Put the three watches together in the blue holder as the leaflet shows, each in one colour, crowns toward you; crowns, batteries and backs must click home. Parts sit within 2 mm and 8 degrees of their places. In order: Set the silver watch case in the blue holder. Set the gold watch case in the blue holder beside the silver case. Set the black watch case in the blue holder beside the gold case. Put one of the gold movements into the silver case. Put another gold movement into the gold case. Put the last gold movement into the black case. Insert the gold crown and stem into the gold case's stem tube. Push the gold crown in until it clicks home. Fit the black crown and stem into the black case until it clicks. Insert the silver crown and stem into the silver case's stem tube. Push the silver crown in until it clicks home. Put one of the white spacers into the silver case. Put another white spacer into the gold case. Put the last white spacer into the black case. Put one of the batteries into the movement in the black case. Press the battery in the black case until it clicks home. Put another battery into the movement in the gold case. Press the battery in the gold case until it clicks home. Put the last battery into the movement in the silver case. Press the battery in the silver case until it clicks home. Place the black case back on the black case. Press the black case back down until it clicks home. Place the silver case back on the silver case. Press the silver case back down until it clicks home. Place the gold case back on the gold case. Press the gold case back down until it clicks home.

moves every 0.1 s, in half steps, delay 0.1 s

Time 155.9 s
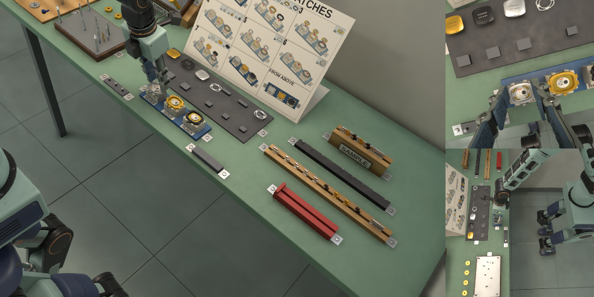C551 R478679449514598516574501433039e434544392

R544472493
R571476489
R585486486
R593492484
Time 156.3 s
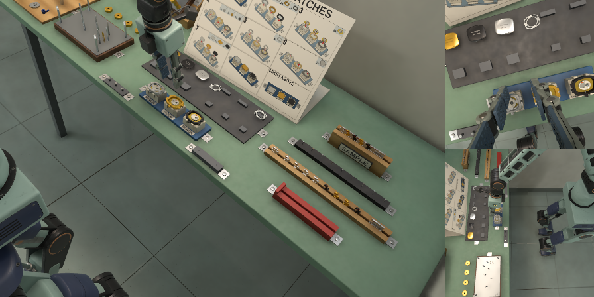C551 R489675447514598516574501433039e437544390

R595496482
R593500484
R595504485
R595506485
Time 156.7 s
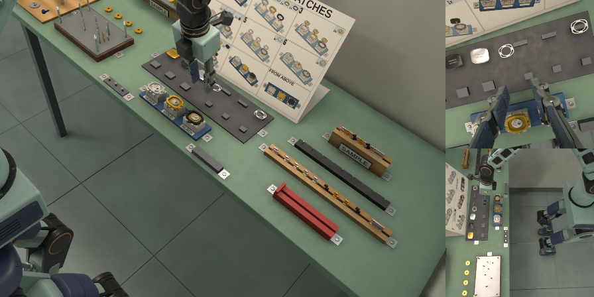C551 R510674443513598516574501433039e449548388

R593510484
R593512484
R596516484
R592520485
